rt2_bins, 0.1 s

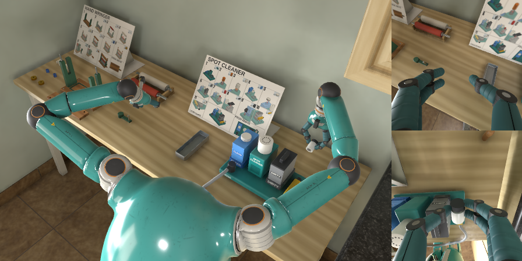R 587 -316 204, -6 1 -100, -25 -97 1, 20, tips 0 -17 145, 12 20 146, -12 20 146. L 486 352 244, 62 6 -78, 11 -99 1, 45, tips 0 32 145, 12 -31 147, -12 -31 146. Base. Camera -513 -312 1219, 66 30 -69, 41 -91 0

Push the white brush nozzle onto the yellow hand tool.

0 129 127 121 128 128 128 245 128 127 130 128 127 127 128 128 128 126 110 128 122 131 134 180 128 128 128 128 128 128 128 129 127 128 128 128
